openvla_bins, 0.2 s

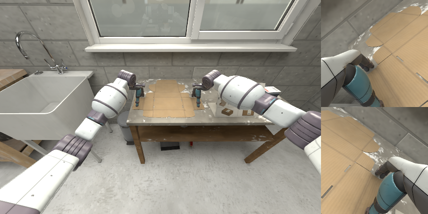R 281 -57 886, 0 80 60, 0 -60 80, 119, tips 21 -14 152, 30 130 154, 6 130 154. L -165 -60 889, -1 80 60, -14 59 -79, 119, tips 21 14 152, 30 -130 154, 6 -130 154. Base. Head 0 43. Camera 1360, 0 -73 -68

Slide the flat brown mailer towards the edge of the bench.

128 129 129 128 128 128 255 128 128 128 128 128 128 128 128 128 128 129 129 128 128 128 255 128 128 128 128 128 128 128 128 128 128 128 128 128 128
